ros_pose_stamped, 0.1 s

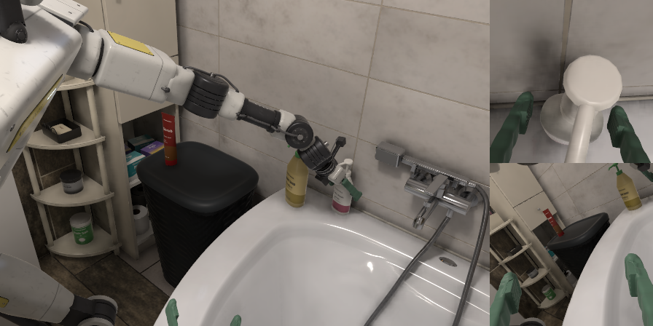R 431 -80 163, -1 100 -7, 93 -2 -37, 124. L 879 466 91, 56 36 -74, 54 -84 0, 91. Camera 451 -680 892, 7 85 -52, 100 -7 3
right_pose: {position: {x: 0.4308, y: -0.0800, z: 0.1626}, orientation: {x: -0.606, y: -0.410, z: -0.380, w: 0.566}}
right_gripper: {position: 0.1240}
left_pose: {position: {x: 0.8791, y: 0.4657, z: 0.0908}, orientation: {x: -0.896, y: -0.262, z: -0.343, w: 0.101}}
left_gripper: {position: 0.0905}

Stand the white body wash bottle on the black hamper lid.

right_pose: {position: {x: 0.4308, y: -0.0800, z: 0.1625}, orientation: {x: -0.606, y: -0.410, z: -0.380, w: 0.567}}
left_pose: {position: {x: 0.8790, y: 0.4655, z: 0.0906}, orientation: {x: -0.896, y: -0.262, z: -0.343, w: 0.102}}
left_gripper: {position: 0.0505}
